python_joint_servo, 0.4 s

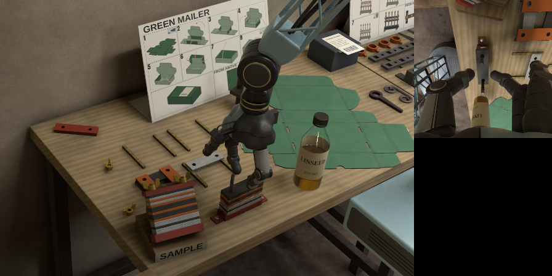R joints -37 18 3 132 -2 30 45, 415 292 108, 0 0 -100, 100 -7 0, 34, tips 0 -30 175, 30 106 172, 0 26 177, -30 104 172. Torso joints 511. Base. Camera -396 1070 1030, 62 -51 -60, -58 -81 8
arm.servo_j([-0.637, 0.311, 0.057, 2.311, -0.031, 0.523, 0.789])
arm.gripper.move(0.034)
arm.move_thumb(0.000, -0.030, 0.175)
arm.move_index(0.030, 0.106, 0.172)
arm.move_middle(0.000, 0.026, 0.177)
arm.move_ring(-0.030, 0.104, 0.172)
torso.move(0.511)
base.move(0.000, 0.000, 0.000)

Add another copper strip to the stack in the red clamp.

arm.servo_j([-0.722, 0.260, -0.047, 2.215, 0.008, 0.666, 1.233])
arm.gripper.move(0.036)
arm.move_thumb(0.000, -0.031, 0.175)
arm.move_index(0.030, 0.120, 0.161)
arm.move_middle(0.000, 0.029, 0.178)
arm.move_ring(-0.030, 0.124, 0.158)
